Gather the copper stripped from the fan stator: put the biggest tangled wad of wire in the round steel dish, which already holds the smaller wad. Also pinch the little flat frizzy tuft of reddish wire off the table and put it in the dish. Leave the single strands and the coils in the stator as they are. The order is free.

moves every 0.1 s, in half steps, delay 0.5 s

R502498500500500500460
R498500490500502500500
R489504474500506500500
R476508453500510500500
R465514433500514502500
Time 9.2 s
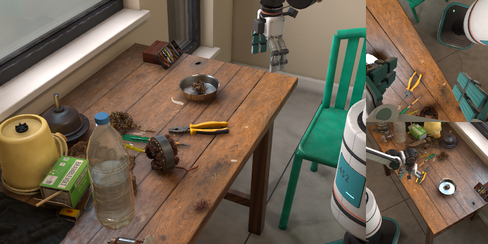C535 R559683592500600500531500405120e633552533

R459518420500516502500
R455518414498518500500
R453520412498520500500
R453520412498520502500
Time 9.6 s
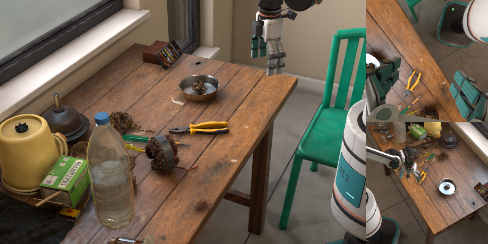C535 R557684588501600500528500404099e632552533

R455520412498518502500
R455518412498518502500
R453520412498520500500
R453520412496520500500
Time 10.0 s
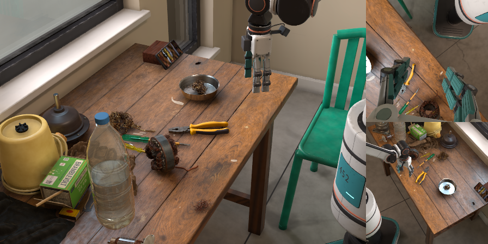C535 R547688571501600501515501401080e629553534

R453520414496518502500
R453518414498518502500
R453518412498520500500
R451520412498520500500
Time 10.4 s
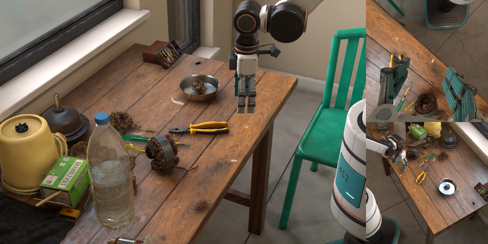C535 R537693551500600502500502400080e621554533

R451522412498518502500
R453522414498518502500
R455524416498520500500
R455532418496520500500
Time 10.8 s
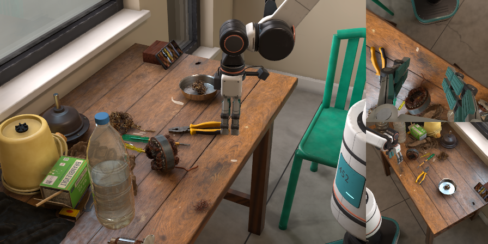C535 R526698532500600501486501401080e609556530

R457544422496518500500
R461558429498518502500
R470570445498516502500
R481578465498510500500
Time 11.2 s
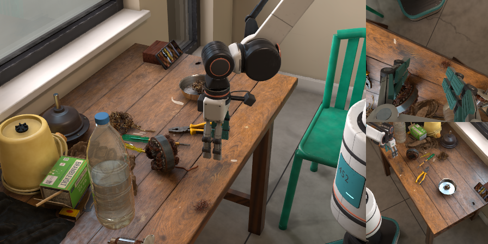C535 R515703512500600501471501404080e597561524

R489568482498504500500
R496548494500502500500
R502526500
hold
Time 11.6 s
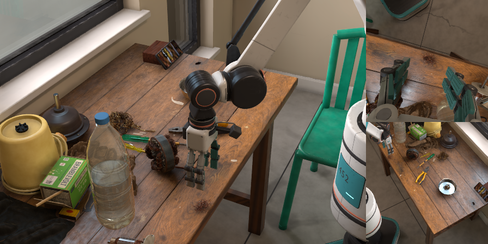C535 R506715496500600501458501409080e583569516

hold
hold
hold
hold
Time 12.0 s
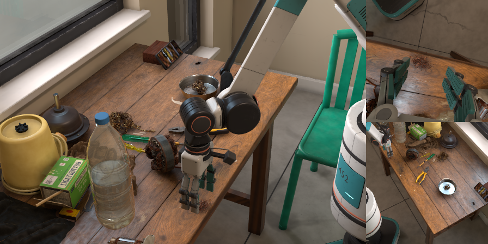C535 R504729492500600501454501411080e571579511

R502496504
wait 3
R504512512498500500482
R511526520
R509532518
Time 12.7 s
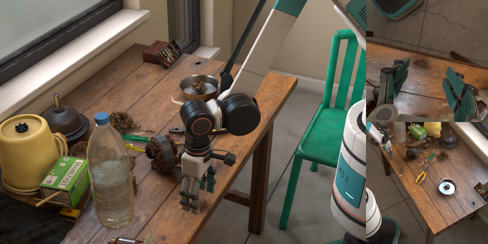C535 R504729492500600501454501411080e570579510

R504532510
R502520504
hold
hold
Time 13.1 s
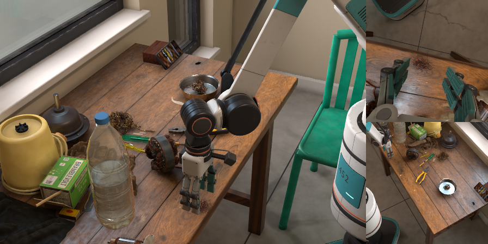C535 R505730493500600500454500411080e569580511

hold
R500498500
hold
R500498500
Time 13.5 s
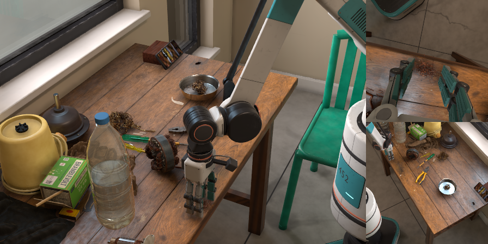C535 R505737496500600500454500411062e565584511

hold
R502498500
hold
hold
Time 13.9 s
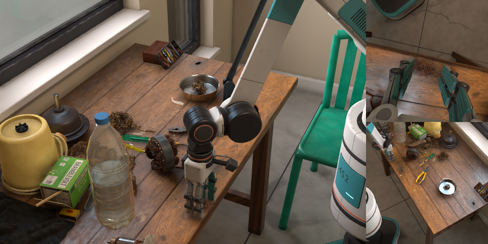C535 R506737496500600500454500411062e565584511

R502500502
R502504502
R502506502
R502508502
R502508502
R502498500
hold
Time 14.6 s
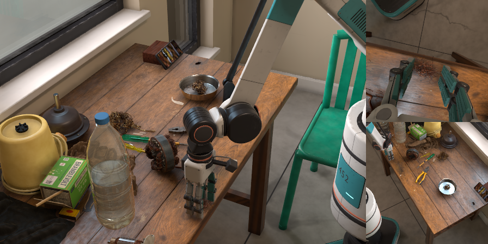C535 R506737495500600500454500411062e565585511

hold
hold
hold
R500498502
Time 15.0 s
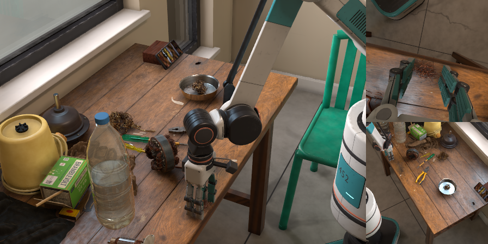C535 R506739496500600500454500411062e564585510

R500498502500500500460
R502496502500500500460
R502496502500500502460
R502498502500500500460
R500498500500500500490
R500498500500500500490
R502498502500500500490
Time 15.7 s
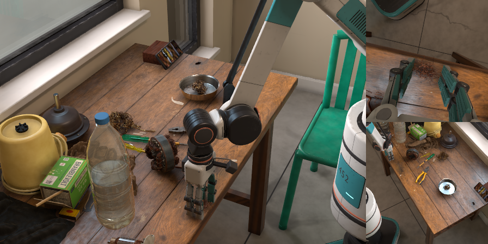C535 R506739496500600500454500411061e564585510

hold
hold
hold
hold
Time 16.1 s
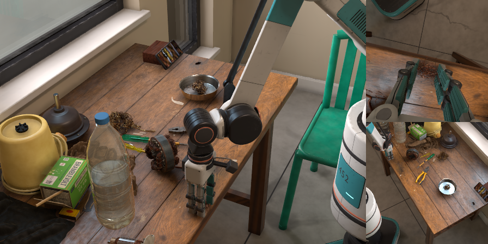C535 R506738495500600500455500411042e564585510

hold
R502498502
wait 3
R502478500
R502454502
R504428508
R503410518
R503408538500494500500
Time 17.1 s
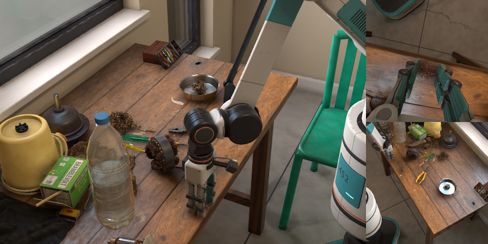C535 R506738496500600500455500411042e564585511

R504418562500488500500
R505442586498484500500
R506466604500484502500
R506486612502484502500
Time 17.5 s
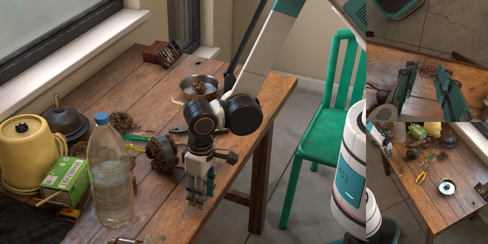C535 R506729496500600500455500411042e571579512

R508496610502484500500
R508498610502484500500
R508498612502484500500
R510498612502484500500
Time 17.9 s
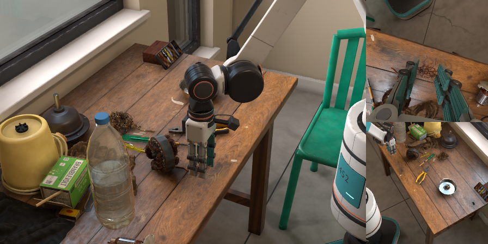C535 R507712508501600499462500408042e583568521

R510498612502484500500
R508498612502482500500
R508498610502482500500
R508498610502484500500
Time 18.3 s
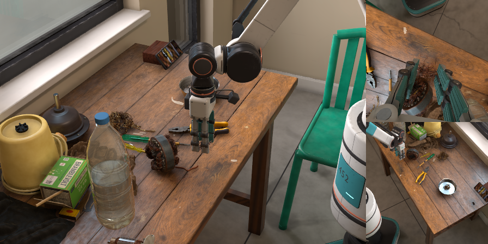C535 R508711532500600499473499404042e586566531

R508498610502484500500
R508498612502484500500
R508498612502484500500
R508498610502484502500
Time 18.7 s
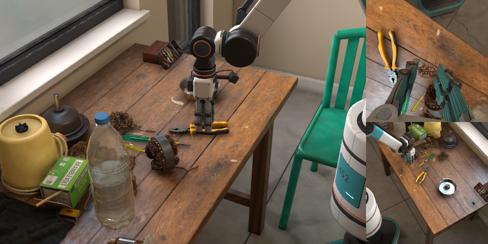C535 R510711557500600499486499401042e586567541

R510500610502484502500
R510498610502484500500
R508498610504484500500
R508498608504484500500
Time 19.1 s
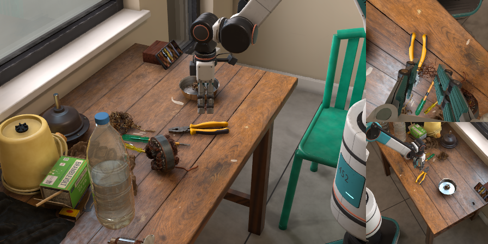C535 R511711581500600499498499400042e586569551

R510498608502482500500
R510498610502482500500
R508502608502484502500
R508510602502488502500
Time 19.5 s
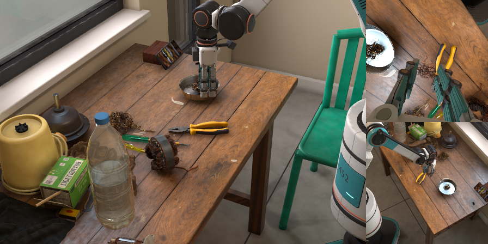C535 R513711605500600498511498401042e586572561

R508518592502490500500
R506526562
R503528530
R502518508
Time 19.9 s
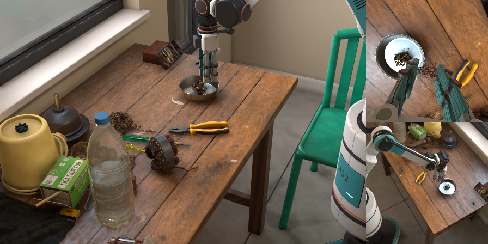C535 R514711629501600499524499403042e585577572

hold
hold
hold
hold
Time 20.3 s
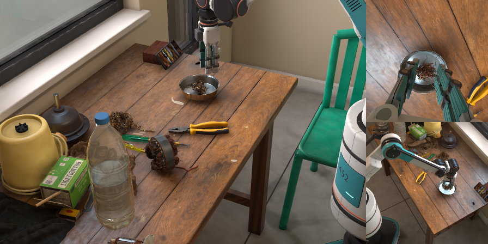C535 R515715648500600499531499405042e583585582

hold
R502496498
R502496496
hold
R502496498
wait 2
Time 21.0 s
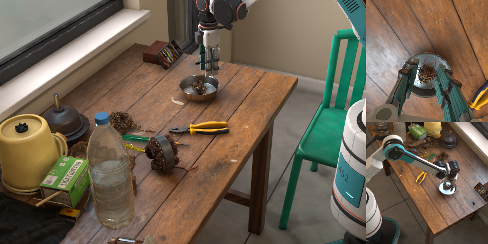C535 R516718649500600500531500405042e583587583

R504514494
R504532490500500502500
R504538490
R504532492500500500518
R502518494
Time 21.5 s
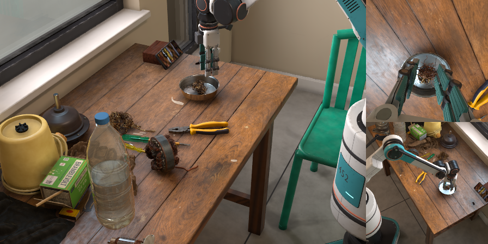C535 R515718649500600500531500405042e583587583

R502506498
hold
hold
hold
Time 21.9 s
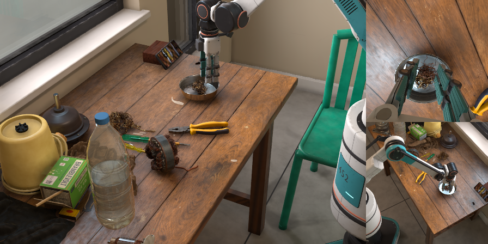C535 R516726647500600500531500405042e580590585

hold
hold
R500476496
R494456492500500500540
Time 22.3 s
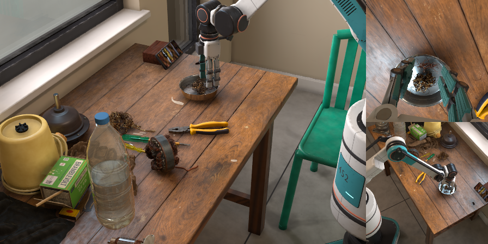C535 R516727647500600500531500405060e580591585

R473444477500504500540
R446444462500510502540
R426460449500516500540
R416482443500520500540
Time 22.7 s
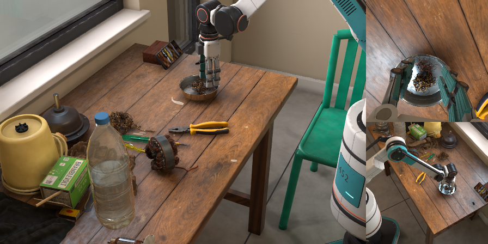C535 R516726647500600500531500405060e580591585

R410494441500522502522
R412496439500524502500
R411496437500524500500
R411496437500522502500
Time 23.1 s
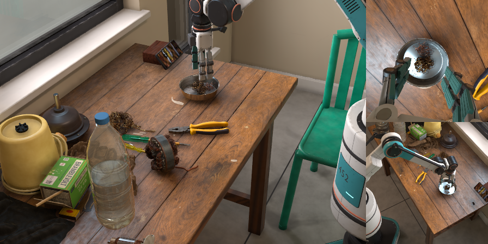C535 R507715641500600500526500403086e580586580

R412496439500520502500
R414498439500522502500
R412498439500522502500
R412496439500522502500
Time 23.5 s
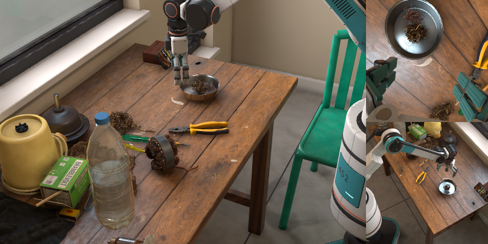C535 R487714628500600500508500400120e572589574

R412498439498522502500
R414502441498522502500
R418512445500520502500
R428522449500518502500
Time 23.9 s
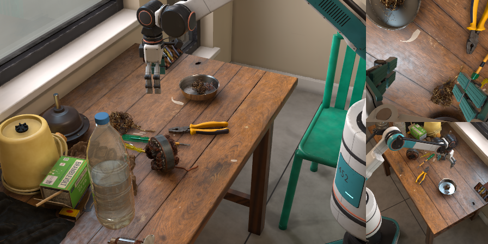C535 R467714615500600501491501400120e563596568

R455530468500510502500
R481532487
R496518496
R502502498500500502500
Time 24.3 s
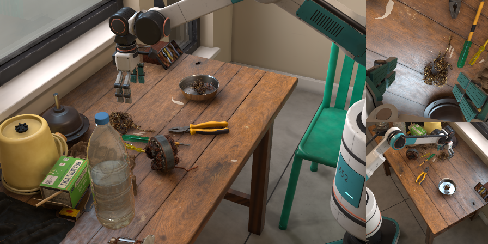C535 R447715602501600500474500403120e553607563

hold
R502496500
hold
hold
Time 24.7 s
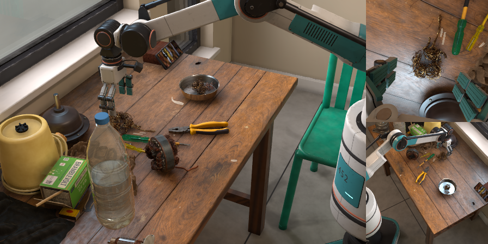C535 R438722596500600500468500405120e546618560

hold
hold
hold
R502512502
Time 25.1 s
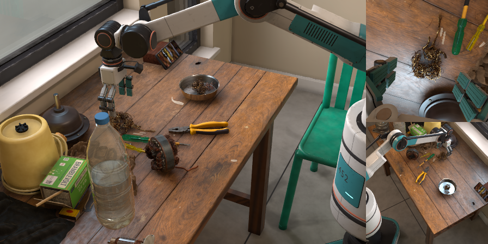C535 R438722595500600500468500405120e546618560

R502530502
R502548502
R502556500
R502548500
R502534498500500500460
R502516498500500500460
R502504498500500500460
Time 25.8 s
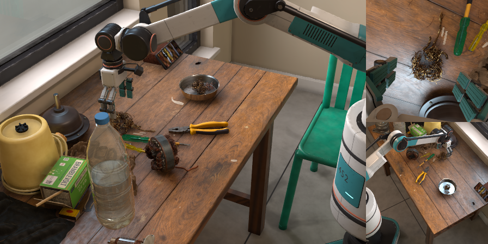C535 R438726596500600500468500405120e545621560

hold
R502498500500500500460
R502498500500500500460
R502498500500500500490
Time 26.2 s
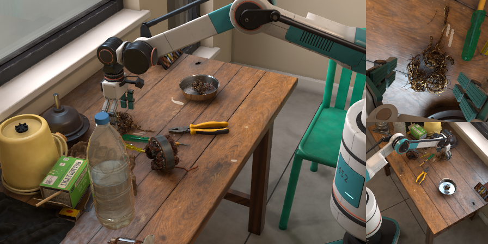C535 R438737596500600500468500405120e543628561

R502498500500500500490
R502498500500500500490
hold
hold
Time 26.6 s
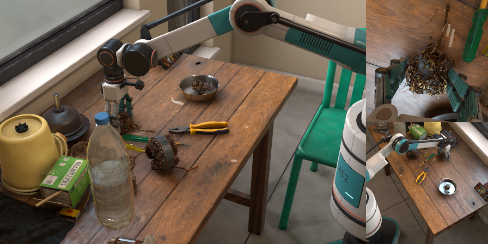C535 R438738596500600500468500405088e543628561

hold
R502482500
R502462500
R506438500
R510420504
R527416517
R547424534
R566448549
